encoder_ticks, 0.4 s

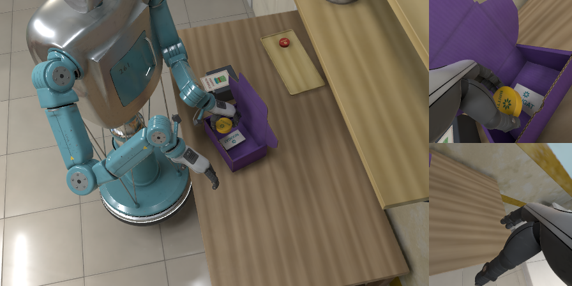R joints 39 33 -30 119 27 -98 39, 493 -211 265, 0 0 -100, 100 0 0, 96, tips 15 -12 123, 21 106 124, 4 106 125. L joints 17 -2 -41 101 -30 -103 71, 423 84 107, -1 1 -100, -78 -63 0, 56, tips 16 -7 125, 21 -78 125, 4 -78 126. Torso joints 375. Base. Camera 902 -762 1543, -28 45 -85, 87 48 -3
2494,2423,1710,3400,2357,934,2494,96,15,-12,123,21,106,124,4,106,125,2247,2028,1577,3194,1707,873,2855,56,16,-7,125,21,-78,125,4,-78,126,375,0,0,2048

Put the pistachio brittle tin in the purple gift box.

2492,2424,1711,3401,2357,934,2494,96,15,-12,123,21,106,124,4,106,125,2446,2022,1481,2913,1871,971,2994,41,17,-16,125,21,-74,125,4,-73,125,376,0,0,2048
